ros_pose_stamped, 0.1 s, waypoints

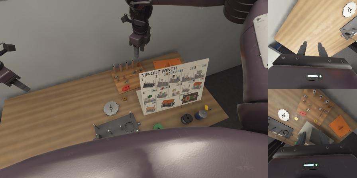R 586 -119 1173, 1 -1 -100, 74 -67 1, 46. L 467 424 1172, 0 0 -100, -63 -78 0, 40. Base. Head -10 60. Camera 122 -7 1614, 49 -9 -87, -17 -98 0
right_pose: {position: {x: 0.5855, y: -0.1189, z: 1.1732}, orientation: {x: 0.914, y: 0.405, z: 0.001, w: 0.004}}
right_gripper: {position: 0.0455}
left_pose: {position: {x: 0.4674, y: 0.4237, z: 1.1719}, orientation: {x: 0.943, y: -0.333, z: 0.001, w: 0.001}}
left_gripper: {position: 0.0400}
base: {forward: 0.0000, left: 0.0000, turn_left: 0.000}
head: {pan: -0.174, tilt: 1.047}

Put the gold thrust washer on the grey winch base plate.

right_pose: {position: {x: 0.5859, y: -0.1169, z: 1.1732}, orientation: {x: 0.914, y: 0.405, z: 0.001, w: 0.004}}
left_pose: {position: {x: 0.4677, y: 0.4257, z: 1.1719}, orientation: {x: 0.943, y: -0.333, z: 0.000, w: 0.000}}
base: {forward: 0.0046, left: -0.0239, turn_left: 0.006}
